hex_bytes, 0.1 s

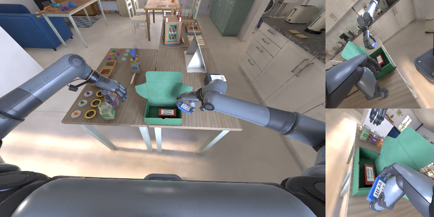R 134 520 385, 1 100 1, -80 0 61, 70, tips 17 3 124, 27 89 125, 6 90 125, -16 90 121. L -250 446 385, 1 100 0, -100 1 -4, 52, tips 17 -13 123, 27 -81 125, 6 -81 125, -16 -81 121. Base. Head 2 54. Camera 1481, 0 81 59, 100 0 0

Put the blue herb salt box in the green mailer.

8E58E97F17FD80E9396D9800800800800800800800800800800800800800800800800800800762800800800800800800800800800800800800800800800800800
